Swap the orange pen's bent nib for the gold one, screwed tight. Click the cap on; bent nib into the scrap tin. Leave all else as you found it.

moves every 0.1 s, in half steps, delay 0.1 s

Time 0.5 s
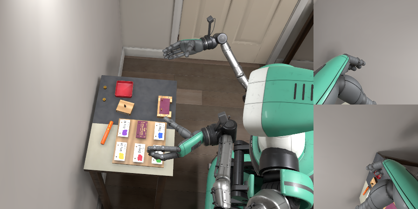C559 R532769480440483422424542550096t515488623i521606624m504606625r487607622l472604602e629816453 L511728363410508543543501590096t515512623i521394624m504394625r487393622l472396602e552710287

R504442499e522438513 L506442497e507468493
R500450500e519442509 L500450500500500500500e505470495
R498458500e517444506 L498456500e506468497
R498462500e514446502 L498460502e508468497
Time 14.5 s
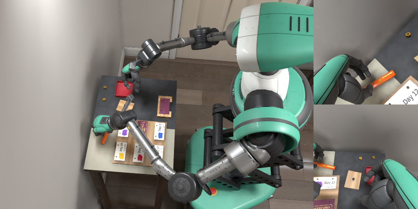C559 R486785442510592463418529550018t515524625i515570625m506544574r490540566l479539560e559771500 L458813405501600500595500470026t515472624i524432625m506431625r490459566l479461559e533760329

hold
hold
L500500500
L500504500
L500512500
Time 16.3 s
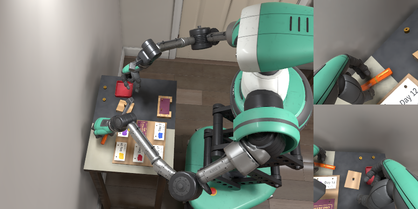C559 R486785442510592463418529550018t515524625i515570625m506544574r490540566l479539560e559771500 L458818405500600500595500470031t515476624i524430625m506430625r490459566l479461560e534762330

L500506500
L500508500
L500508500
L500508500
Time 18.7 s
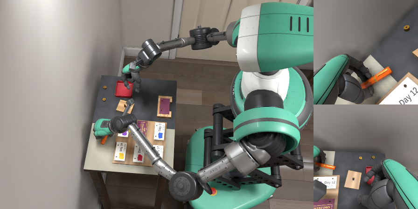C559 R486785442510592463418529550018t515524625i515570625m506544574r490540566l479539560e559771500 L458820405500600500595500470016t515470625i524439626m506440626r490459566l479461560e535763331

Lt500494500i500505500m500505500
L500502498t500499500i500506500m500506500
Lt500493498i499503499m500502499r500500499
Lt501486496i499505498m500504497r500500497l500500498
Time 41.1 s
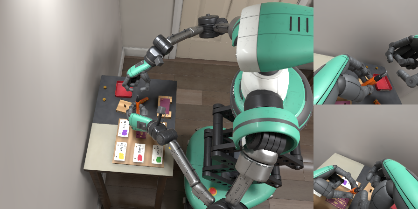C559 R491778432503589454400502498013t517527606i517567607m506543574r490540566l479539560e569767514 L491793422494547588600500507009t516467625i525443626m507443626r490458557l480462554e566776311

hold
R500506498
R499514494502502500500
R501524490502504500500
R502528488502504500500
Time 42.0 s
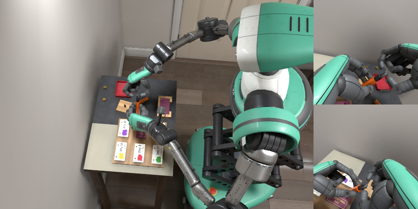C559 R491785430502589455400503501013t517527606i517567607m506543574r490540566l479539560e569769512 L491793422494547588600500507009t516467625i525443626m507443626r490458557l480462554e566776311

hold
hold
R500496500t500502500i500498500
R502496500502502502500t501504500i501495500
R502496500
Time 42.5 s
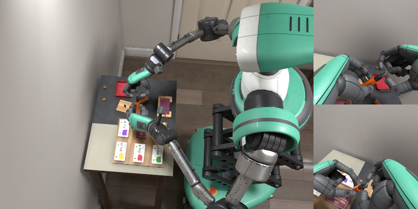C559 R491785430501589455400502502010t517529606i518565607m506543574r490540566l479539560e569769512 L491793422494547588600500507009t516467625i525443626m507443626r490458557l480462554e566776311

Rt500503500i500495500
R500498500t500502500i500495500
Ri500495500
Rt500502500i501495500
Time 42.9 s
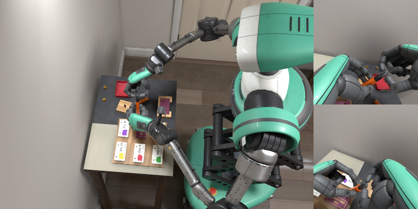C559 R491785430501590456400502502004t517532606i518559608m506543574r490540566l479539560e569769512 L491793422494547588600500507009t516467625i525443626m507443626r490458557l480462554e566776311

R500500500500498500500t500503500i501495500
R500500500501490504500t500504500i501495500
R500498500499480510500t500504500i500495500
R500498500500470516500t500501500i499500500
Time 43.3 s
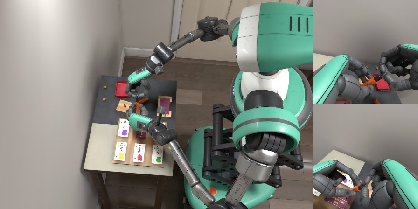C559 R491785430501590456400498495000t517535606i519554608m506543574r490540566l479539560e570768513 L491793422494547588600500507009t516467625i525443626m507443626r490458557l480462554e566776311

R500500500498464518500t501506496i501493495m500500498r500500498l500501499
R500500500498464518500t502515491i504485489m500500497r500500497l501500497
R498498500498466516500t503520486i505480484m500500497
R498498500500472514500m500500497r500500497l501501497
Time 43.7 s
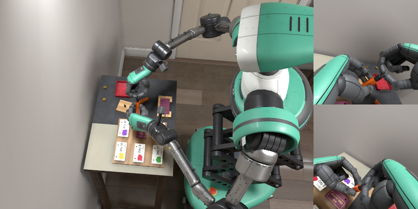C559 R491785430501590456405487473000t518536606i519554608m506543572r490540564l479539558e572766516 L491793422494547588600500507009t516467625i525443626m507443626r490458557l480462554e566776311

R500498500500476512500t502522486i505479484m500500497r500500497l501501497
R500498500499480510500t501520488i504481486m500500497
R500498500499482508500t501521486i505479484m500500497r500500497l500500498
R500498500499484508500t501522485i505479483m500500497l500500498
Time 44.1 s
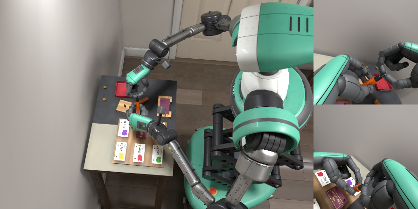C559 R490784430501590456413479456000t519536607i519554609m506543568r490540561l479540554e572765517 L491793422494547588600500507009t516467625i525443626m507443626r490458557l480462554e566776311

R500500500499486508500m500500497r500501497l500500498
R500500500499488508500m500500497l500501498
R500498500499488506500
R500498500499490504500m500501498r500501498
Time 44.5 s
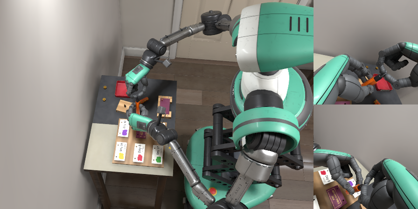C559 R490785430500590456418475449000t520536607i519554609m506543565r490541558l479540552e573765518 L491793422494547588600500507009t516467625i525443626m507443626r490458557l480462554e566776311

R500498500500492502500
R500500500500494502500l500501499
R500500498500496502500i505478482m500501499r499501499
hold
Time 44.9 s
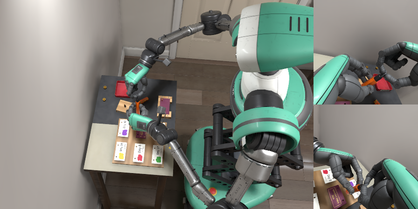C559 R490785430501590456421474445000t520536607i519554609m506544563r490542556l478541551e572765517 L491793422494547588600500507009t516467625i525443626m507443626r490458557l480462554e566776311

R502498500
hold
hold
hold
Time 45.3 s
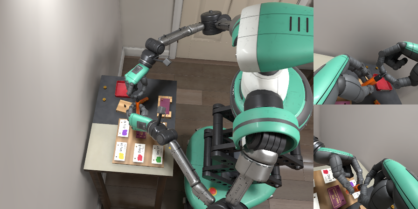C559 R490784430501590456421473444000t520536607i519554609m506545563r490542556l478542551e572764518 L491793422494547588600500507009t516468625i525443626m507443626r490458557l480462554e566776311

hold
Rt498521485r500501500
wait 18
Rt499516489i504482486
Rt499506497i502493496
Rt500499500i500501500
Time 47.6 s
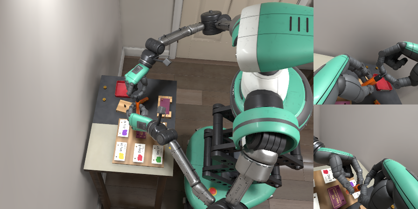C559 R490784430501590456421473444000t520536607i519554609m506545563r490543556l478542551e572764518 L491793422494547588600500507009t516468625i525443626m507443626r490458557l480462554e566776311

Rt500498500
Rt500498500i499502500
Rt500498500i499502500
Rt499495499i499507499m500499502r500499501l500499501
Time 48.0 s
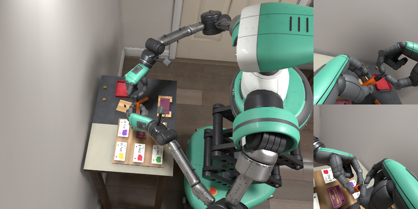C559 R490784429501590456421473444002t521534607i519556609m506545563r490543556l478542551e572764518 L491793422494547588600500507009t516467625i525443626m507443626r490458557l480462554e566776311

Rt498494501i499508499m500499505r500500503
Rt498497500m500500506r500499504l501498505
Rt498500500i500502500m500500506r500499503l501499503
Rm500500506r500497504l500499503
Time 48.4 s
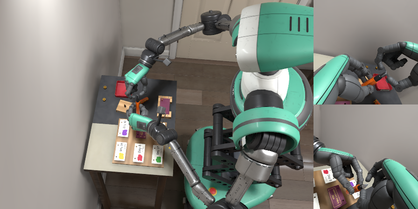C559 R490784429501590456421473444010t519529607i518564608m506545569r490542560l479540554e572764518 L491793422494547588600500507009t516467625i525443626m507443626r490458557l480462554e566776311

Rm500499505r500498504l500499505
R500500500500502500500
R500498500499516492500r500500502
R502498500500534482500t500501500r500500502
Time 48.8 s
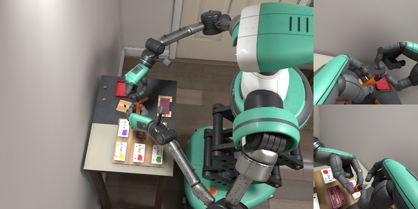C559 R490784430501589455416476451008t518530606i518563608m506543574r490540564l478539559e572765518 L491793422494547588600500507009t516467625i525443626m507443626r490458557l480462554e566776311

R504498501502558469500
R504498501503572463500
R500496502502568467500
R500496502501552476500
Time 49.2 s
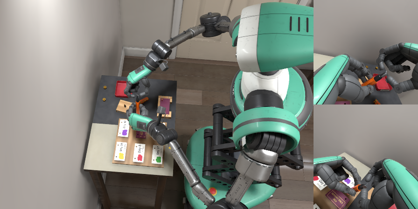C559 R491784430501589455400498494008t518531607i518563608m506543574r490540565l478539559e571767514 L491793422494547588600500507009t516467625i525443626m507443626r490458557l480462554e566776311

R500498502502528488500
R500498500501510496500
hold
hold
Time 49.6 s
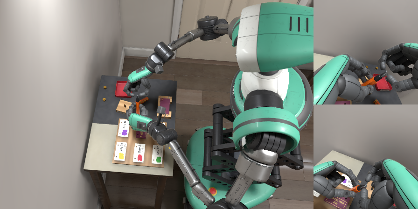C559 R491784430500590456400502502008t518531607i518563608m506543574r490540565l478539559e569768512 L491793422494547588600500507009t516467625i525443626m507443626r490458557l480462554e566776311

Rt499502500i500497500
R500496498t499505500i500495500
R500496498500500498500t500504500i501494500
R500498500i501494500
Rt501502500i501494500
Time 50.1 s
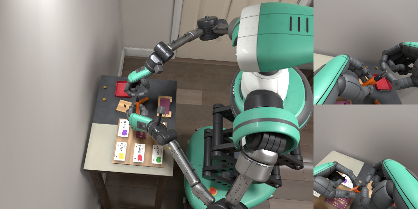C559 R491783430501590456400502502001t517535607i519557608m506543574r490540565l478539559e568768512 L491793422494547588600500507009t516467625i525443626m507443626r490458557l480462554e566776311

Rt500502500i500494500
Rt500501500i500497500
R500500500500498502500t501506496i502493495m500500499r500501499l501500499
R500500500501490504500t502514490i504486488m500500497r500501498l501500497
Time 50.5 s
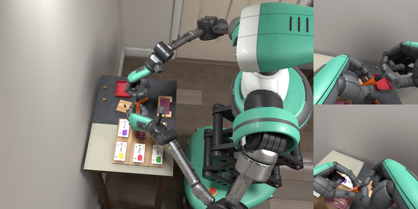C559 R491783430501590456400502501000t518536606i520553608m506544573r490540565l479539559e569768512 L491793422494547588600500507009t516467625i525443626m507443626r490458557l480462554e566776311

R500500500499482508500t503520485i505481483r500500497
R500498500500476512500i504481485m500500497r500500497
R500498502500474514500t503522486i505480485m500500497r500500497l501501497
R500498500500472514500t502518489i504482488m500500497r500500497
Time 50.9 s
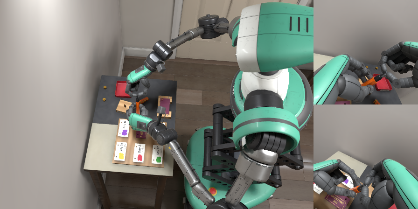C559 R490783430501590456401495486000t518536606i519554608m507544570r490540562l479539556e570767515 L491793422494547588600500507009t516467625i525443626m507443626r490458557l480462554e566776311

R500498500498474514500t501514492i503486491m500500497
R500498500498478512500t501513492i503487491m500500497r500501497l500500498
R500500500499482510500t500513492m500500497l500500498
R500498500499484508500t500514492m500500497r500501497l500500498
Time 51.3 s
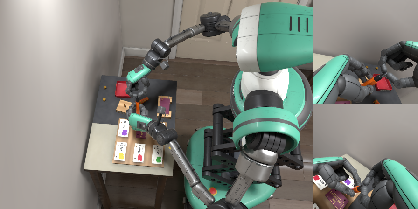C559 R490783430501590456406485468000t519536606i519553609m507544565r490541558l479540553e572765517 L491793422494547588600500507009t516467625i525443626m507443626r490458557l480462554e566776311

R500498500499486506500i503486490m500500497l500501498
R498498500499488506500t499515491m500501498r500501498e499490508
R498498500499488506500i503485489
R500500500501490504500t499516490i503484488r499501499l500501500
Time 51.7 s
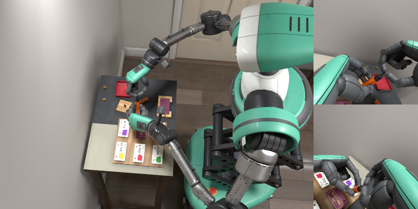C559 R490783430501590455410482460000t520536607i519553609m507545563r490542556l479541551e572764518 L491793422494547588600500507009t516467625i525443626m507443626r490458557l480462554e566776311

R502500500501494504500t499518488i504482486r499501499l500501500
R502500500500496502500t500520486i504481484
R500500500500496502500t500522485i505479482r500501500
R500500500
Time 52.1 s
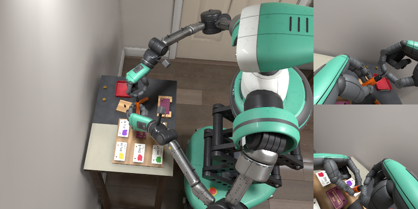C559 R490783430501590456412480457000t520536607i519553609m507545563r490543556l478542551e572764518 L491793422494547588600500507009t516467625i525443626m507443626r490458557l480462554e566776311

hold
hold
Rt500512493i503488492
Rt500500499i500499500
Rt500499500i500501500
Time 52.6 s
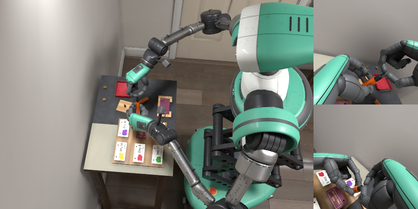C559 R490783430501590456412480457000t520536607i519553609m507545563r490543556l478542551e572764518 L491793422494547588600500507009t516467625i525443626m507443626r490458557l480462554e566776311

Rt500498500i500502500
Rt500497500i500503500
Rt500496500i500503500
Rt499493500i499510499m500499504r500498503l501498502
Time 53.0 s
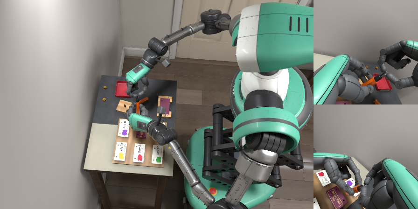C559 R490783430501590456412480457003t520533606i519556609m507545563r490543556l478542551e572764518 L491793422494547588600500507009t516467625i525443626m507443626r490458557l480462554e566776311

Rt498496500i499508499m500499507r500497504l501497503
Rt498499500m500498507r500498506l500498505
Rm500500506r500500504
Rt499501500m500500505r500500503l500500503
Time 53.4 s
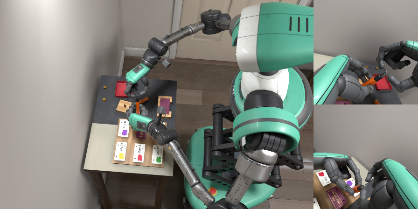C559 R490783430501590456412480457009t518529606i518564608m507543570r490540561l478539555e572764518 L491793422494547588600500507009t516467625i525443626m507443626r490458557l480462554e566776311

Rr500500502
R500500500499506496500r500500502l501500502
R500500502501520490500r500500502
R502502502502538482500r500500502l501500502
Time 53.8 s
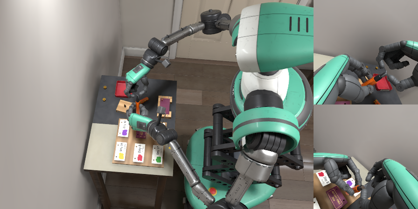C559 R490784430502590456410482460009t518530606i518564608m507543574r490541564l479539558e572764518 L491793422494547588600500507009t516467625i525443626m507443626r490458557l480462554e566776311

R502504500500554474500r500500502
R502504500502562469500l500500501
R502504502502564467500
R502502500501550476500
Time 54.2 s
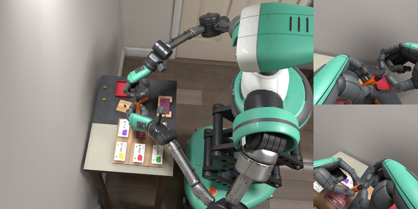C559 R491784430501590456400503504009t518530606i518564608m507543574r490541566l479539560e569767513 L491793422494547588600500507009t516467625i525443626m507443626r490458557l480462554e566776311

R502500500500526488500
hold
hold
hold
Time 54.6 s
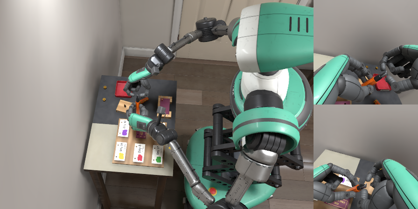C559 R491784431501589455402508515009t518530606i518564608m507543574r490541566l479539560e567768511 L491793422494547588600500507009t516467625i525443626m507443626r490458557l480462554e566776311

Rt500505500i501495500
R500498500
Ri500495500
Ri500495500
Rt500501500i500495500
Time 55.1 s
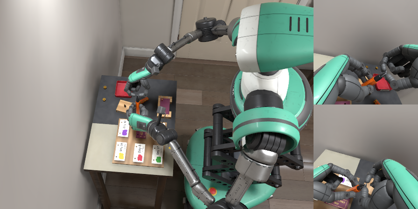C559 R491784431501590455401508515001t518534606i518559608m507543574r490541566l479539560e567768511 L491793422494547588600500507009t516467625i525443626m507443626r490458557l480462554e566776311

Rt500502500i501495500
Rt500503500i501495500
R502500502500498500500t500502498i501496498
R500500502501490504500t501509494i502490493m500500498r500500498l500501498
